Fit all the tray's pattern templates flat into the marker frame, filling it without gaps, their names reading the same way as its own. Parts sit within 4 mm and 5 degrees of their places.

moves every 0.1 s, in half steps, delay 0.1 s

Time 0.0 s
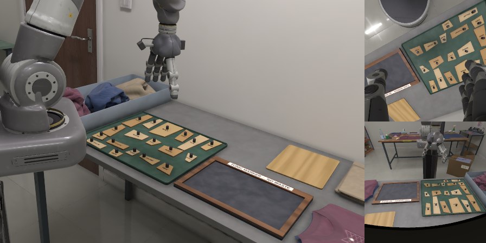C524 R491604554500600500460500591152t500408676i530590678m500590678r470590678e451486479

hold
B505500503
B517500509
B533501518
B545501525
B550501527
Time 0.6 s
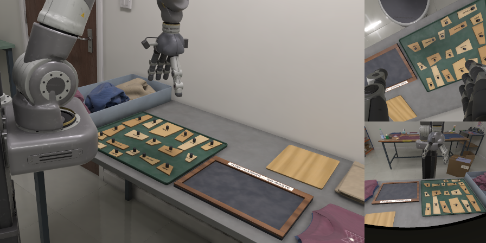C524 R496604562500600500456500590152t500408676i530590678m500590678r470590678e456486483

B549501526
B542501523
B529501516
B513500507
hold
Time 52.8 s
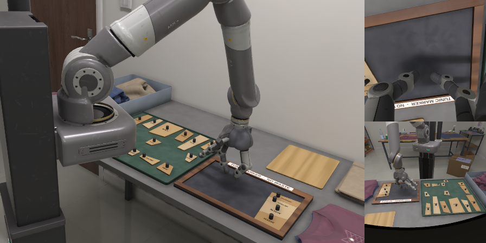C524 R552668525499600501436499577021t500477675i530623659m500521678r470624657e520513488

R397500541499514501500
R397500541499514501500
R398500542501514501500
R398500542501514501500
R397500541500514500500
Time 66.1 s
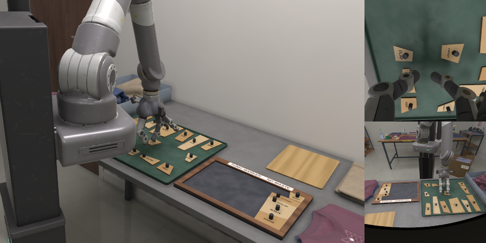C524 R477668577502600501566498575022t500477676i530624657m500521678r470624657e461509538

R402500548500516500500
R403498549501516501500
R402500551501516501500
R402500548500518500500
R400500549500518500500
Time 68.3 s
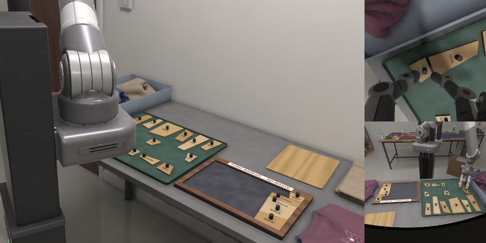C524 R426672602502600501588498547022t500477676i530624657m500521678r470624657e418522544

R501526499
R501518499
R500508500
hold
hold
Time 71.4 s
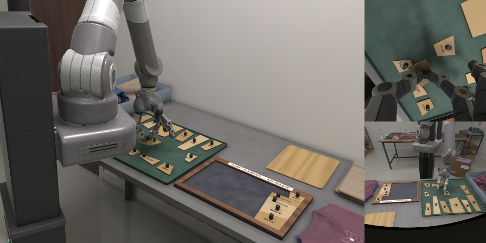C524 R483665575502600501588498547007t500484675i530595676m500514677r470594676e458507537

R594500454
R594500454
R594500454
R594500454
R593500452
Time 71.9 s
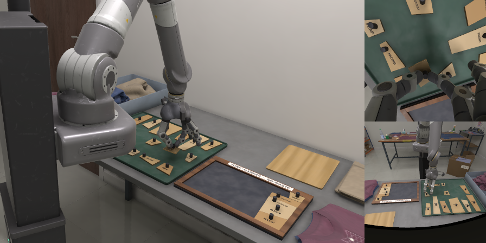C524 R509665562502600501588498547007t500484675i530595676m500514677r470594676e477507531

R594500454
R596498455e556508475
R594498454e556510475
R594500454e557512471
R594502454e555516469
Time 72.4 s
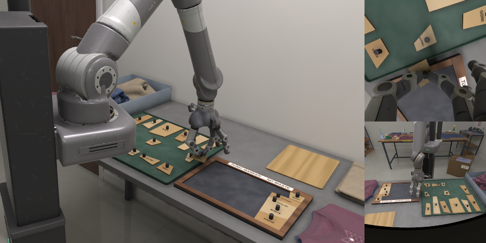C524 R532665551502600501588498547007t500484675i530595676m500514677r470594676e491508525

R594500454e553516469
R594498454e553518469
R596500452e550522470
R594500454e547524470
R593500452e547526470
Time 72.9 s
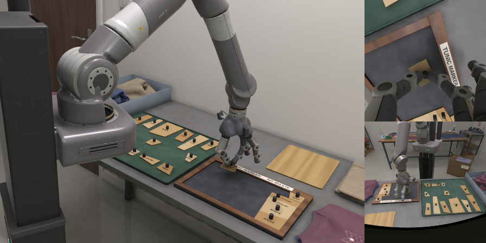C524 R559665538502600501588498547007t500484675i530595676m500514677r470594676e506513516

R594498454
R594500454
R594500454
R591500454
R580502460
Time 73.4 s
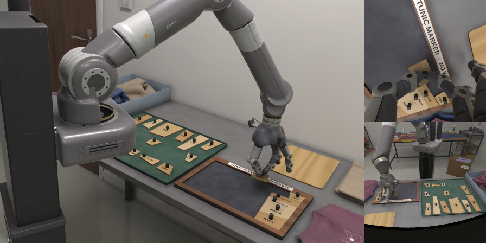C524 R585665525502600501588498547007t500484675i530595676m500514677r470594676e519522507

R565506468
R544514478
R528522488
R514526494
R506524500500500500500
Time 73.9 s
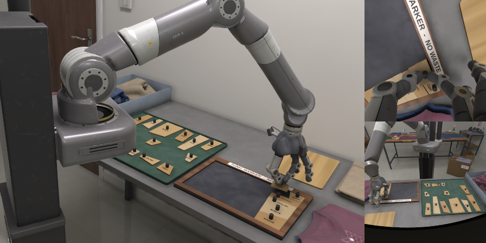C524 R599669518502600501588498547007t500484675i530595676m500514677r470594676e527531502

R500514500
hold
hold
hold
R500502500
R500506497500500503500
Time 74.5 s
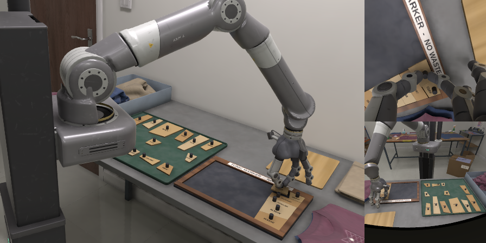C524 R599672518502600501588498547007t500484675i530595676m500514677r470594676e529534502

R500510497
R501510499
R501508499
R503506497
R507504495
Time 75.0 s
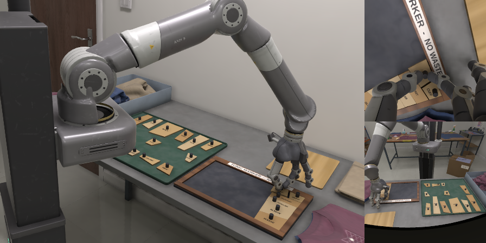C524 R600674518500600501588499547007t500484675i530595676m500514677r470594676e530536502

R508502497
R504500498
hold
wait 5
R499500499t500506498m500491497
Rt500501500m500499500
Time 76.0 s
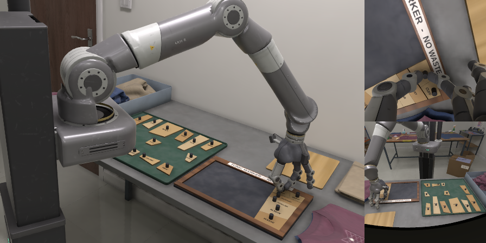C524 R601674517500600501588499547007t500484675i530595676m500514677r470594676e530537502

Rt500498500m500501500
Rt500497500m500502500
Rt500496499m500503499
Rt500495500i500508496m500505500r500509496
Ri500519490r500519490
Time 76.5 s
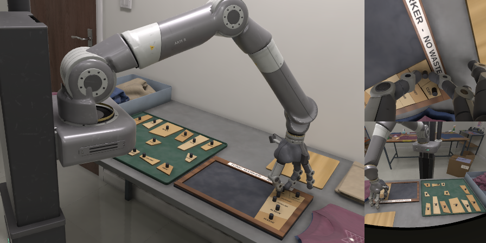C524 R601674517500600501588499547014t500480675i530595676m500517678r470594676e530537502

Ri500520488r500518490
R500494500i500516489m500502500r500516490
R500482500i500512491r500513491
R496474504500498500500i500509493m500501500r500510492
R491470510500496500500
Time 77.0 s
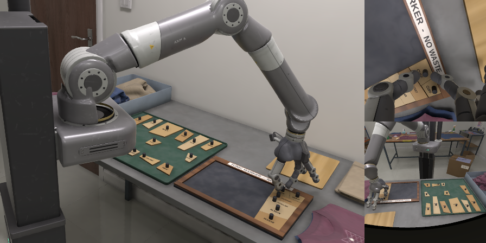C524 R600671517501600501588499548021t500477676i530622659m500521678r470621660e529535501

R480474522500492500500i500502498r500503497
R463486540500488500500i500501499
R447494557500484500500r500501499
R435498571500482500500i500503497
R430498577500484500500
